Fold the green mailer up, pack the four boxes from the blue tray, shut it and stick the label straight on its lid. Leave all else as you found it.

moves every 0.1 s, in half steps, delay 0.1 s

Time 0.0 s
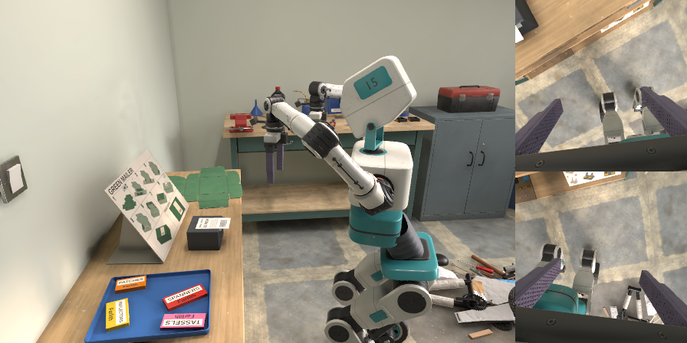C521 R563624644500600500530500596128e620575690 L515626569500600500530500596127e544573502

hold
R500496500 L500496500
R500486500e500486500 L500486500e500486500
R500472500e500470500 L500472500e500470500
R500460500e500460500 L500460500e500460500
R500452500e500456497 L500452500e501458501
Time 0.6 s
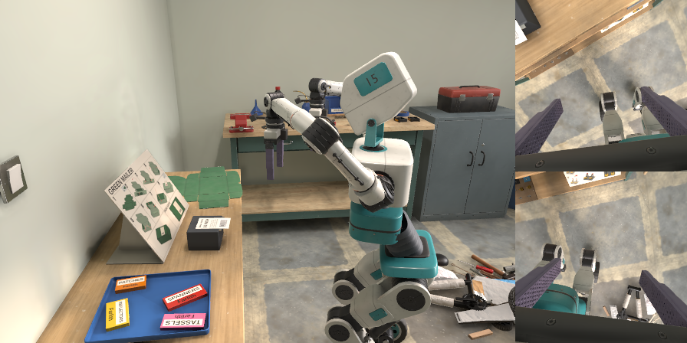C521 R563619644500600500530500596128e620571690 L515622569500600500530500596127e544569502

R500450500e500456497 L500450500e500458503
R500456500e500458500 L500456500e500458500
R500456500e500458500 L500458500e500458500
R500458500e500458500 L500458500e500458500
R500460500e500458500 L500458500e500458500
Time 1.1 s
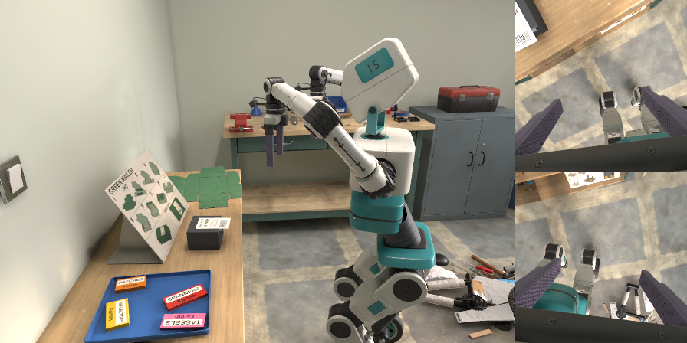C521 R563606644500600500530500596128e620559689 L514609569500600500530500596127e545558502

R500460500e500458500 L500458500e500458500
R500458500e500458500 L500460500e500458500
R500460500e500460500 L500460500e500458500
R500460500e500460500 L500460500e500460500
R500462500e500460500 L500462500e500460500
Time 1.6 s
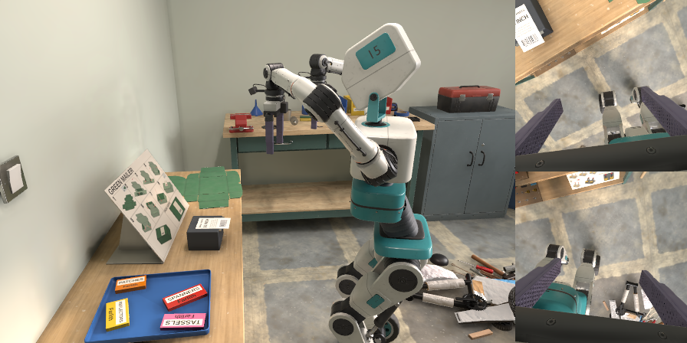C521 R563595644500600500530500596128e620548689 L515598569500600500530500596127e545546502

R500470500e500462503 L500470500e497462497
R500484500e499474504 L500482500e497472497
hold
hold
R500498500
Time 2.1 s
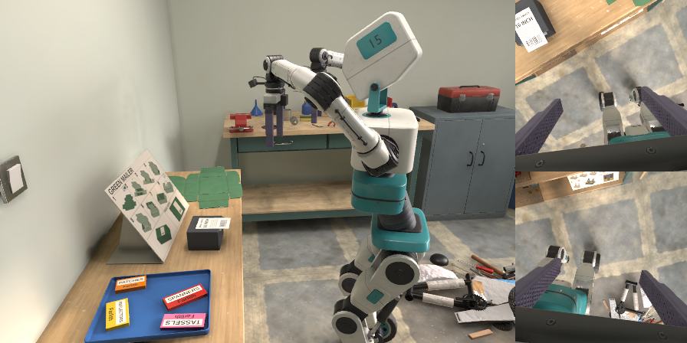C521 R563590644500600500530500596128e620540690 L515592569500600500530500596127e544538502

hold
hold
B500500498
B501500492
B502500482
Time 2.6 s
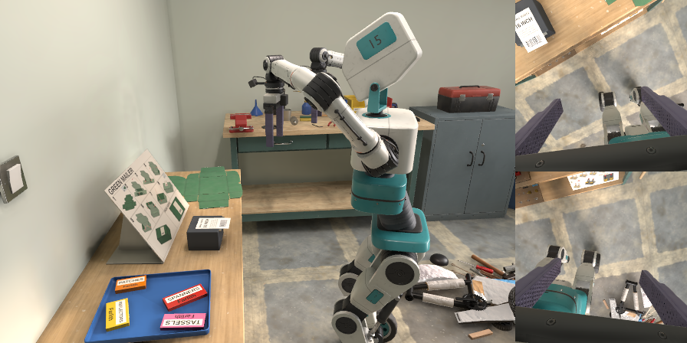C521 R563590644500600500530500595128e620540690 L514592570500600500530500595127e544538502

B502500471
L500500503 B503500461
R501500501 B504500453
B505500445
B506500438
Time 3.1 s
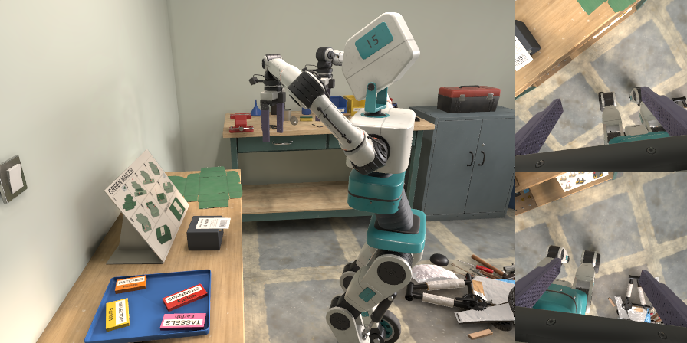C521 R572590652500600500543500590128e633540690 L513592586500600500543500590127e535538513

B506499432
R501500501 L500500503 B506499428
B506499424
B507500422
B507500421
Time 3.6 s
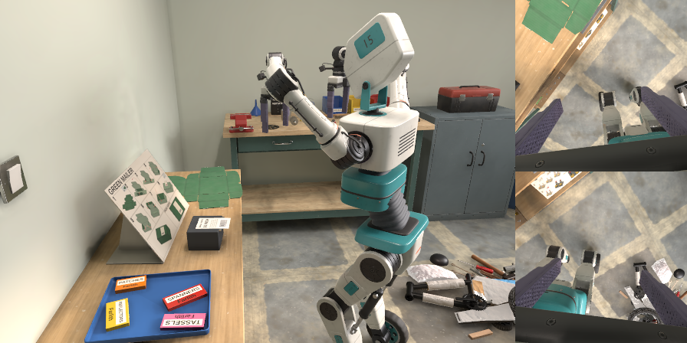C521 R593590665500600500566500575128e660540685 L518592617500600500566500575127e519538540

B507500421
B507499423
B506499427
B506500432
B505500437
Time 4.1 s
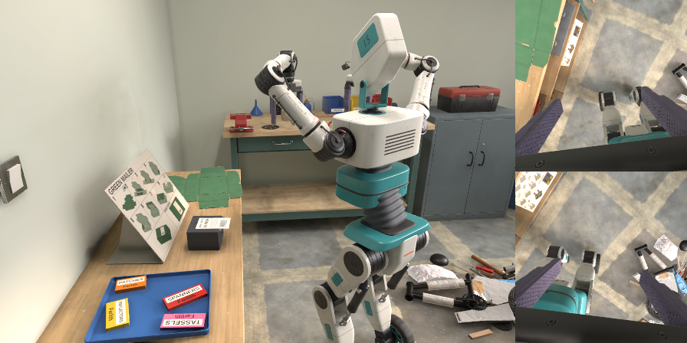C521 R617590672500600500585500553128e688540672 L532592648500600500585500553127e510538574

R499498499 L499500499 B505500444
B504500452
L499500499 B504500460
B503500469
B502500480
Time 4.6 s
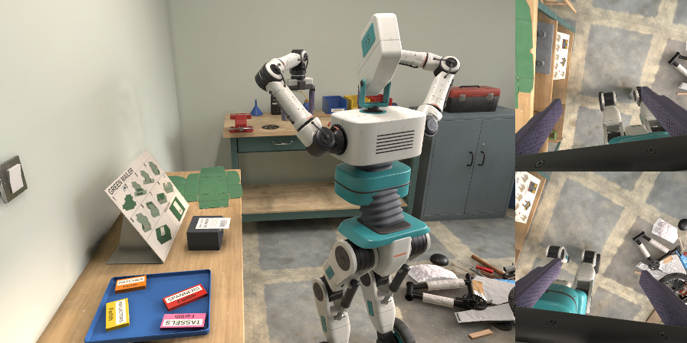C521 R634590673500600500593500536128e704540658 L545592665500600500593500536127e510538598

B501500490
R497500500 L499500499 B503500498
R497500500 L499500499 B511500502
B523500504
B536500505
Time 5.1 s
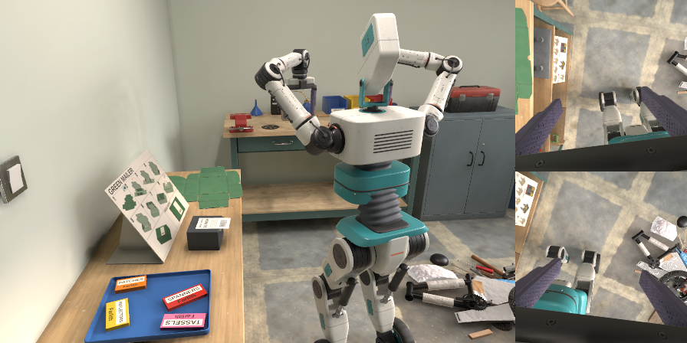C521 R634589675500600500594500534128e706540657 L546592669500600500594500534127e510538604

B546500507
B553500508
B559500509
B563501509
B565501510
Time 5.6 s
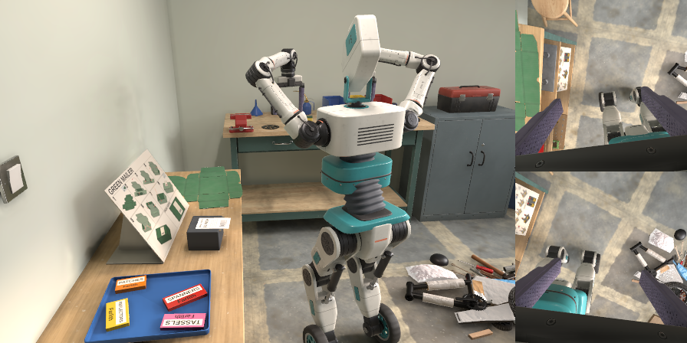C521 R622590702500600500593500537128e695540683 L533592693500600500593500537127e500538625

B564501510
B561500509
B556500508
B549500508
B541501507
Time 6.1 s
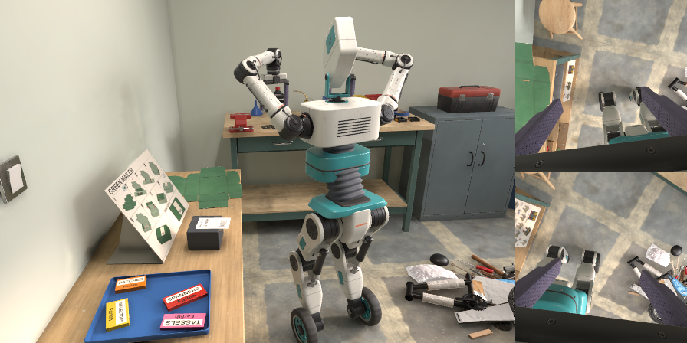C521 R606590734500600500592500540128e679540718 L518592722500600500592500540127e487538653

B531500505
B520500503
hold
B501500504
B499500511
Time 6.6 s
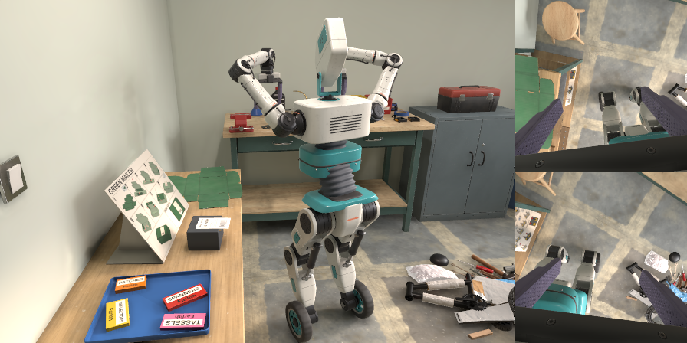C521 R599590745500600500591500541128e671540733 L511592732500600500591500541127e480538665

B500500520
B501500528
L499500499 B501500536
R499500499 B500500544
B500500551
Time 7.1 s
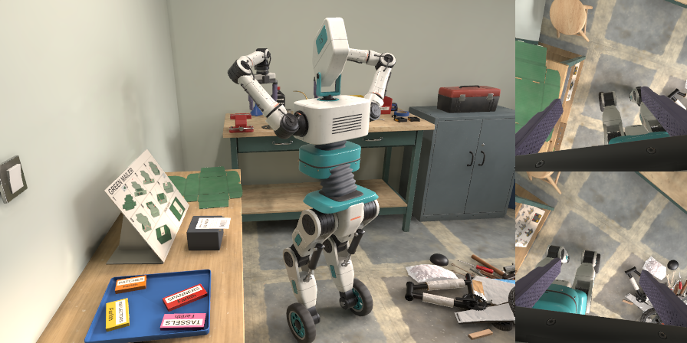C521 R590590746500600500586500550128e664540740 L504592724500600500586500550127e480538656

L499500499 B500500557
R499500501 B500500563
L499500499 B500500568
B500500572
B500500576
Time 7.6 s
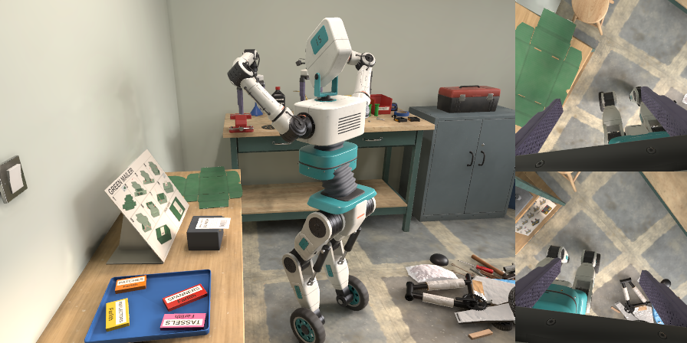C521 R568590743500600500572500569128e643540755 L489592701500600500572500569127e482538631

B500500579
B500500580
B500500581
B500500581
B500500580
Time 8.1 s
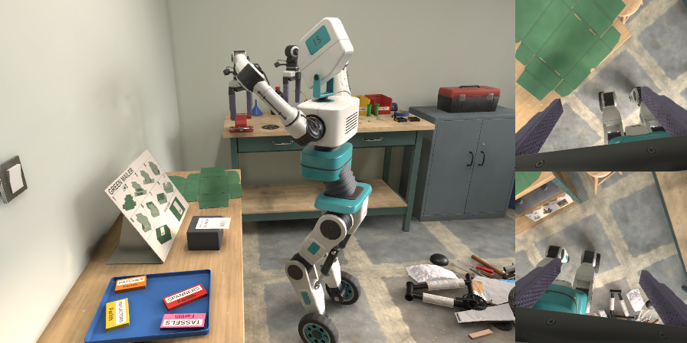C521 R541590733500600500548500588128e609540766 L479592669500600500548500588127e493538600

B500500578
B500500575
B500500572
B500500568
B500500562
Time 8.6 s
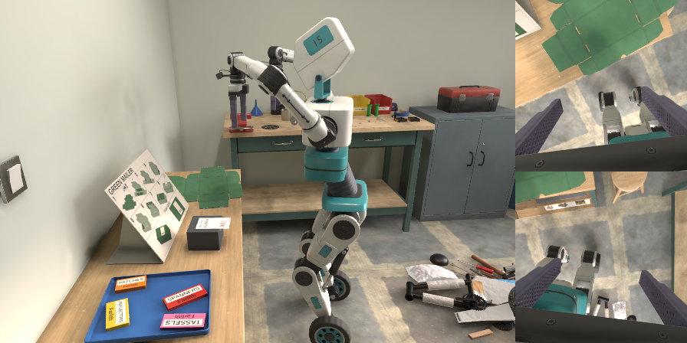C521 R520590716500600500521500598128e575540768 L479592637500600500521500598127e512538575

B500500556
B500500550
B500500543
B500500535
L500500503 B500500527
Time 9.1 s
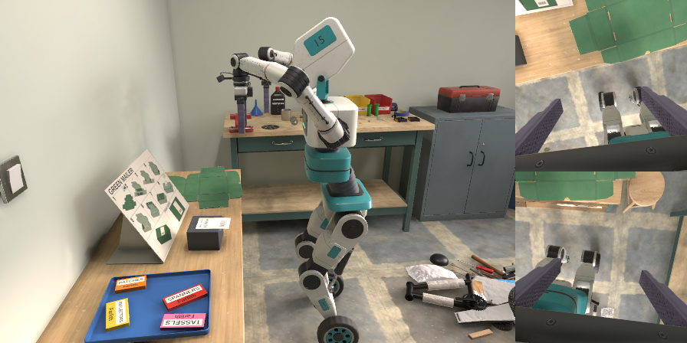C521 R509590702500600500501500600128e552540763 L484592617500600500501500600127e530538561

R501500501 B500500518
B500500510
L499500501
hold
hold
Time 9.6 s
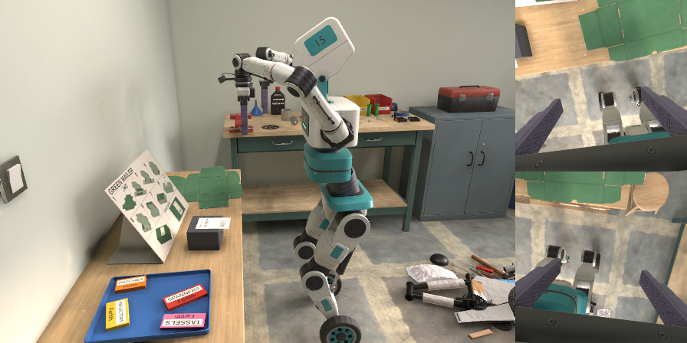C521 R507590698500600500496500600128e545540760 L485592612500600500496500600127e536538558

hold
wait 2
L500502506503498500500
L501504517510494498500
L503506530517490496500
L505508542524484494500e501506490
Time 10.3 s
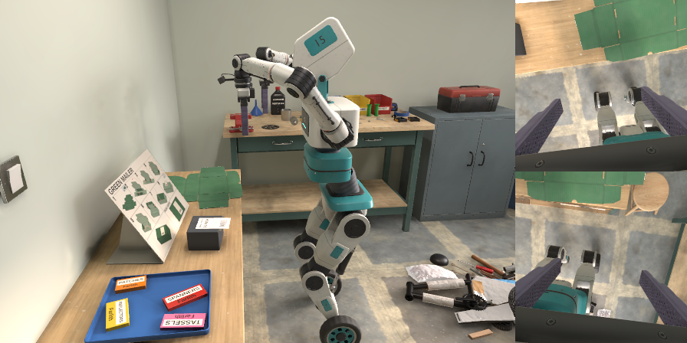C521 R507590698500600500497500600128e545540760 L485593615501600505493495600127e535539557

L507506552529478491500e501508487
L508500563536472487500e498512485
L505494575543466482500e496516480
L503484581548460476500e497520476
L500472586554454470500e497522473
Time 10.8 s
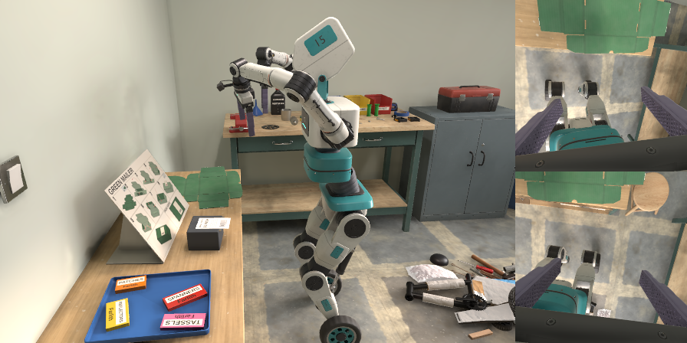C521 R507590698500600500496500600128e545540760 L487593632507592538466467588127e535542554

L493456585558446463500e499526472
L482440580560440454500e500528470
L467424570564436444500e500530467
L449412554567434434500e501532466
L429406531570432426500
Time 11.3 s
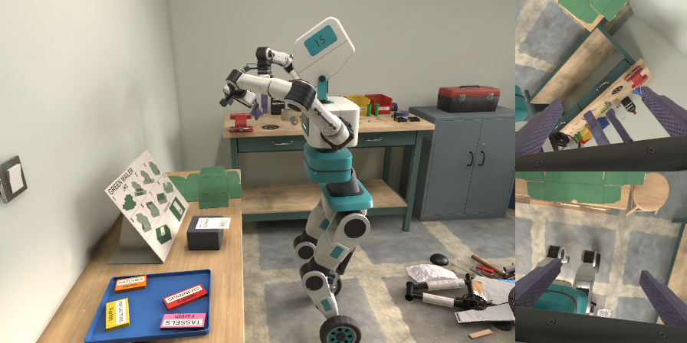C521 R507590698500600500496500600128e545540760 L482577653505554584413461530127e534548547

L408410503571430416500
L388422475573430407500
L372442442574430400500e510536466
L364472412575430395500e514534467
L362510390578432393500e514538467
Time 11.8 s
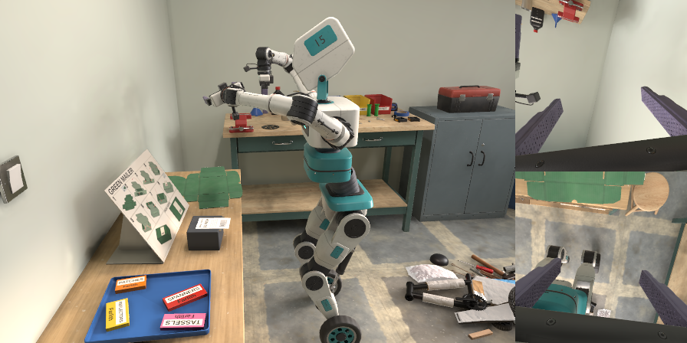C521 R507590698500600500496500600128e545540760 L453557647464503593418547467127e535558538

L373550375578434390500e511540470
L392588392571438394500
L422612449553446405500e481508510
L454630512530458416500e457488539
L481640545513466423500e446484554
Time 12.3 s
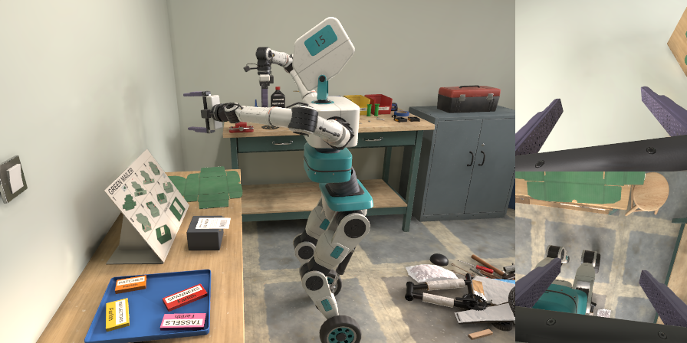C521 R507590698500600500496500600128e545540760 L425577625422514561514599495127e535565533

L505646542502468426500e446488557
L523640526492468434500e453490555
L531626501486468444500e461494546
L528606474482470454500e471500536
L523586451478472462500e477504525
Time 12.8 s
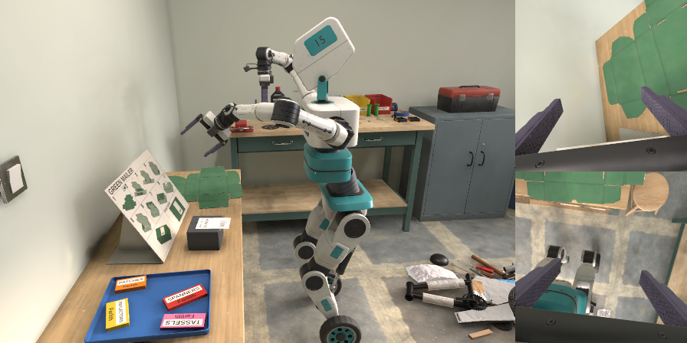C521 R507590698500600500496500600128e545540760 L428614631430562536568573506127e522562547

L524572444476476467500e481508521
L527558449477480471500e484508518
L530550452480482474500e485508516
L530540457482484475500e487506515
L529532464485486478500e488506513
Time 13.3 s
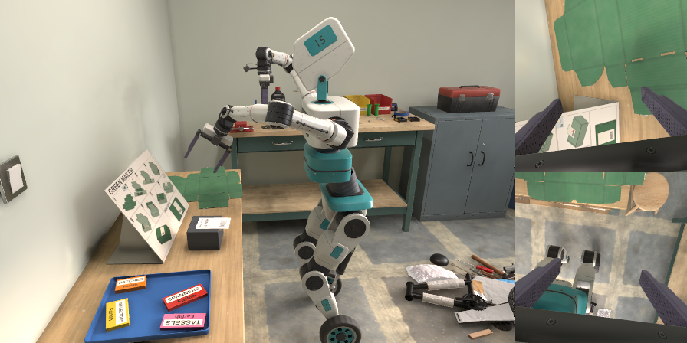C521 R507590698500600500497500600128e545540760 L436632617447584508585552510127e518564552

L527526473486490482500e489506512
L522518479488492486500
L518512486492494490500
L511506491495496493500
L505502494
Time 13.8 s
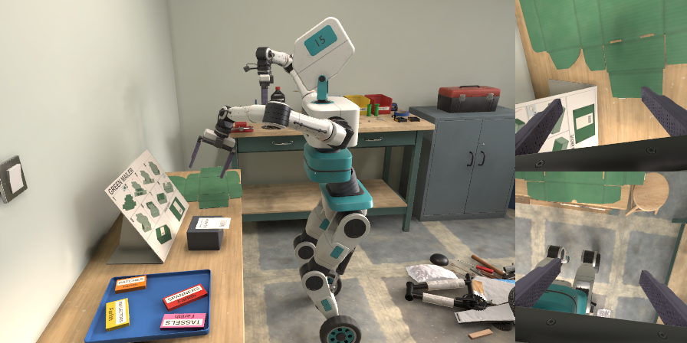C521 R507590698500600500496500600128e545540760 L442637611459591495590541512127e515565555

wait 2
L499500501
hold
R499498504500504500500
R495498509499510501500
R491496516497516503500
R488494522496522504500
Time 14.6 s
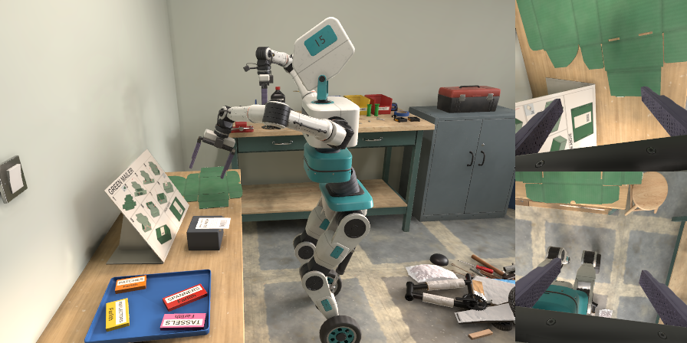C521 R506589699499600499500501600128e546540761 L442637611460591495591541512127e515565556

R487492529495528506500e528502517
R485490535495534506500e534504519
R482490541492540506500e534508522
R481490545489544506500e535514526
R483490552486550506500e540518530 L500500500
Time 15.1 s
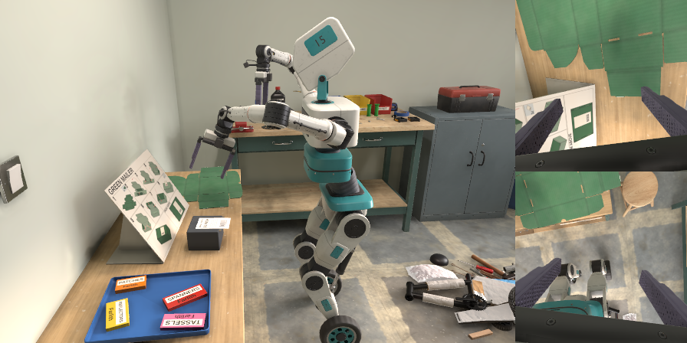C521 R502587708494600495529507596128e553542766 L442637611460591495591541512127e515565556

R483490558485554505500e543522530
R482494562483558504500e543528530
R482498565480560504500e543534533
R484500566476562503500e541540535
R486506566473564500500e539546535
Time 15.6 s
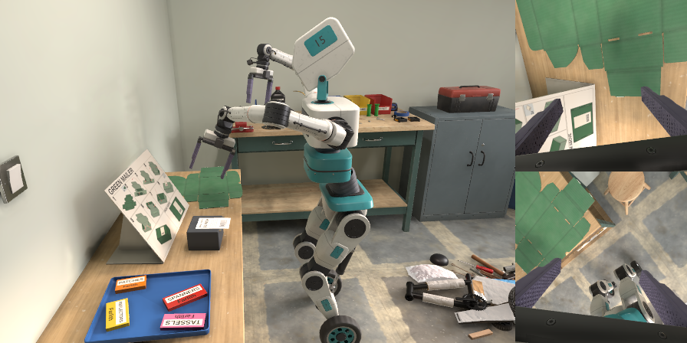C521 R498585724484597484572523566128e564550775 L442637611460591495591541512127e515565555

R486514563471564496500e534552534
R485520559468564493500e529558531
R483528555466564490500e523564529
R480534546463562488500e517566526
R476540535461556484500e506570524
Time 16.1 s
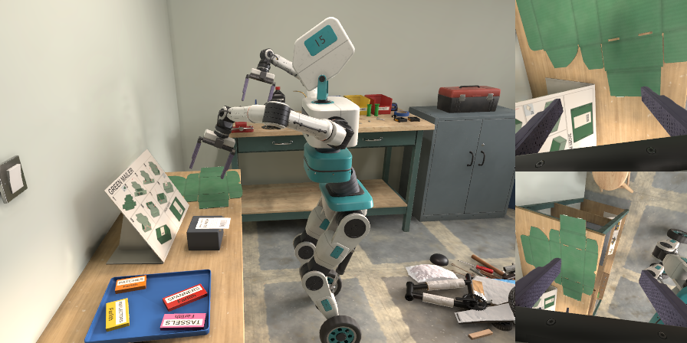C521 R494590740473591468595530503128e573565784 L442638611460591495591541512127e515565555

R470546524462550482500e495572520
R461552513464542484500e484572515
R453556504467534483500e474570511
R446560494470524486500e461564508
R437562484474514490500e452564500
